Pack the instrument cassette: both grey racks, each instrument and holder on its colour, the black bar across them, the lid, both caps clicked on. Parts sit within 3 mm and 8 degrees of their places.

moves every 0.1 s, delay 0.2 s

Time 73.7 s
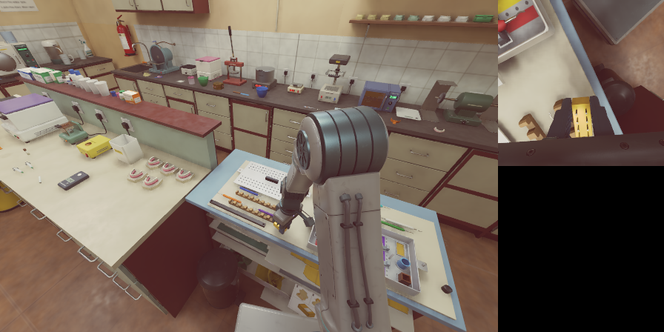C540 R536668355500600500424500435023e532538303

R543494492500514500500
R554495490500518500500
R561495488500520499500
R565496487500521499500
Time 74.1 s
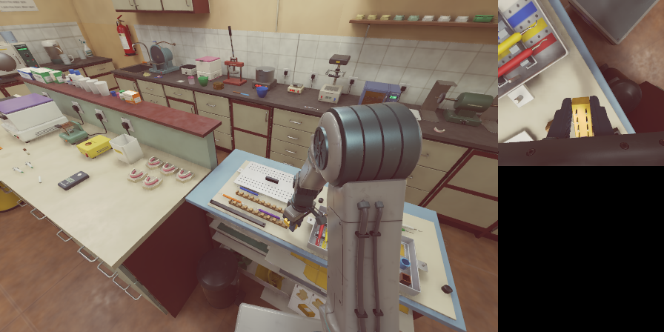C540 R550664352500600500415500447023e538535300

R565497487500521500500
R565498488500521500500e521503505
R565499488500521500500e520506508
R565500488500521499500e523507510
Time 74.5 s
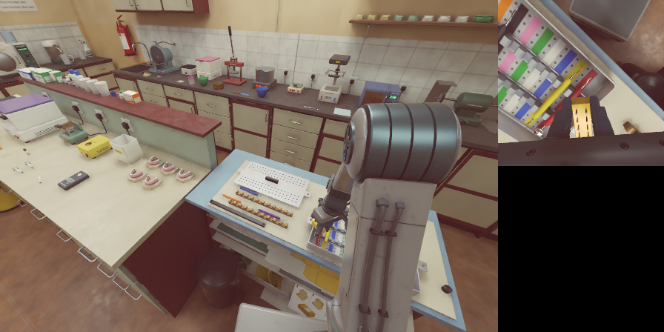C540 R575662347500600500403500474023e548535300

R565500487500521499500e526509510
R565501487500521500500e528511512
R564503488500521500500
R565504488500521500500
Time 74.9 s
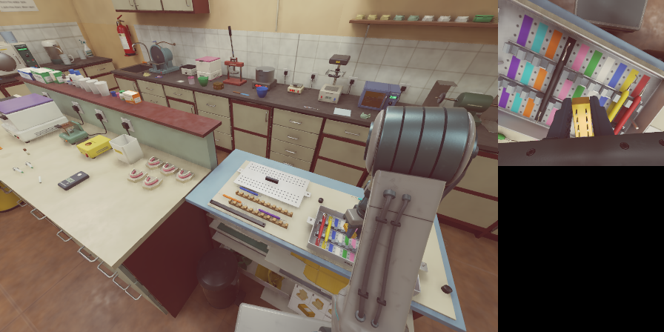C540 R601662342500600500400500504023e557539305

R564504488500521499500
R558504488500519499500
R549504490500516499500
R537506493500512500500
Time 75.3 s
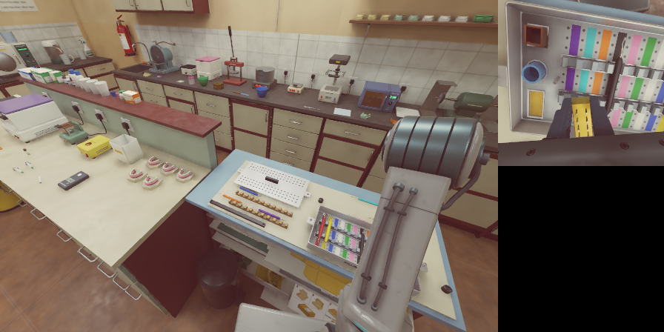C540 R627664336500600500405500533023e570546310

R526508495501508500500
R514516498501504500500
R505521499
R500520500
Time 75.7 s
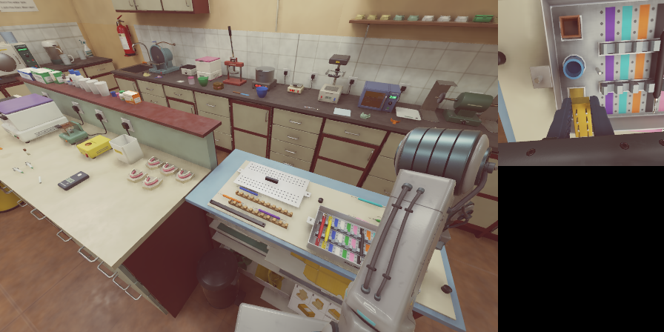C540 R641667333500600500412500547023e579552312

R499514500
R499506500
R500502500
hold
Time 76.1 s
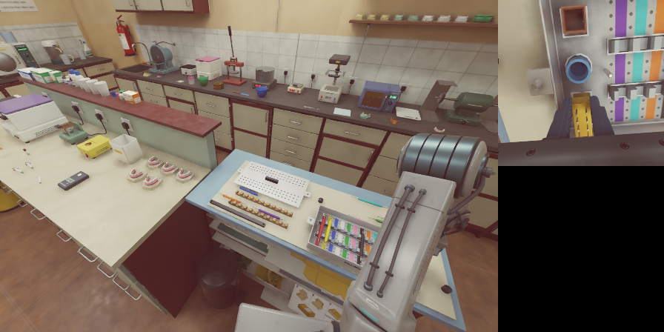C540 R642674333500600500412500547023e581555314

R500500500
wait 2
R500502500500501500500
R500504500
R500505500
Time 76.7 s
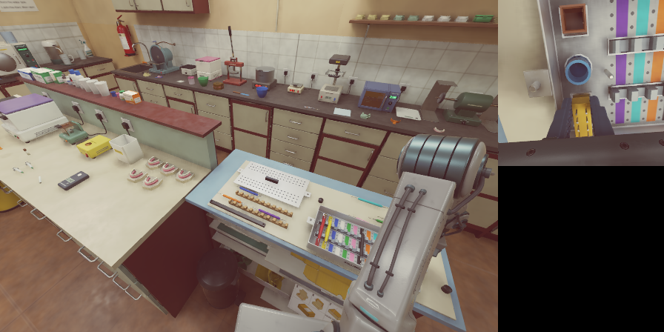C540 R642675333500600500412500547023e581555314

R500505500
hold
R500502500
hold
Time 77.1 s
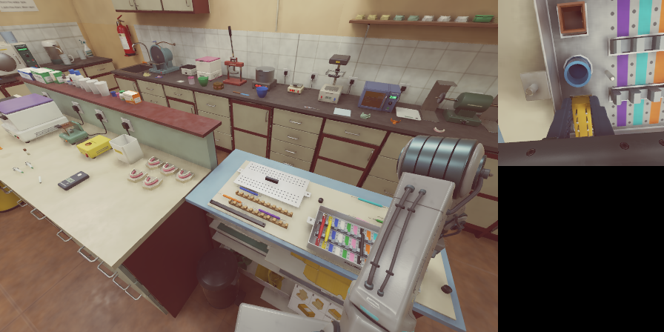C540 R642677333500600500412500548023e582556314

hold
R500500500500500500510
R500500500500500500507
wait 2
R500497500
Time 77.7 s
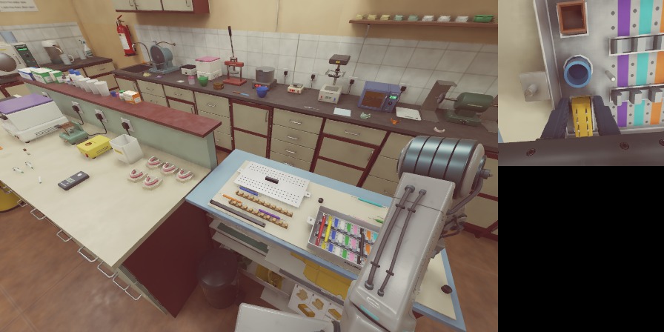C540 R642677333500600500412500548030e582556314

R500490500
R500483500e490493498
R500478500
R500481503499498500500
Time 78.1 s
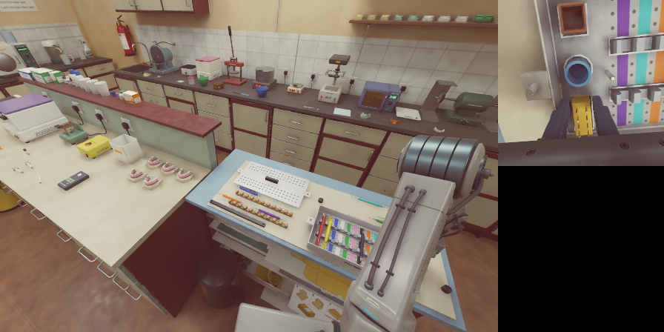C540 R642674333500600500412500548030e581554314

R501487509500493500500
R501495518500486500500
R501496528500479500500
R501496537500473500493
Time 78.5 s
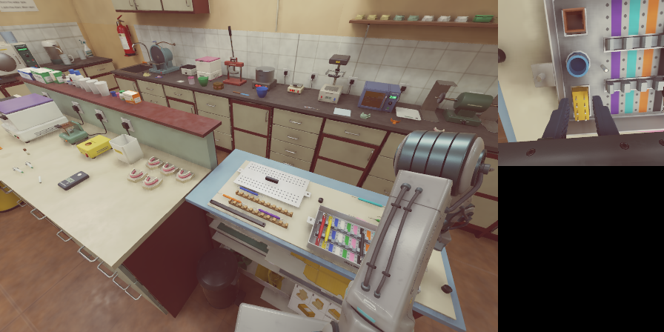C540 R642668336500600500409500542030e579553313

R502495544500468500500
R503496547500465500500
R503497549500464500500
R502498549500463500500
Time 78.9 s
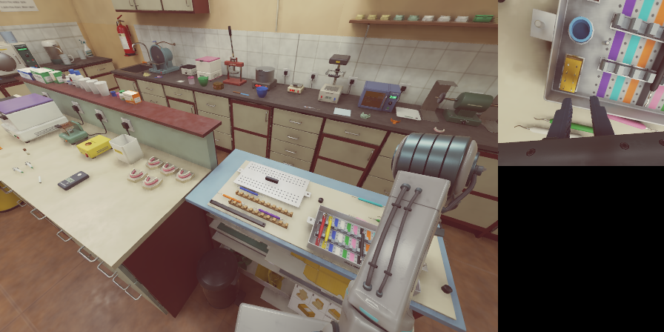C540 R643666351500600500400500504023e581557317

R502500549501463500500
R503503548501464500500
R503504548501464500500
R502505546500466499500e509533518
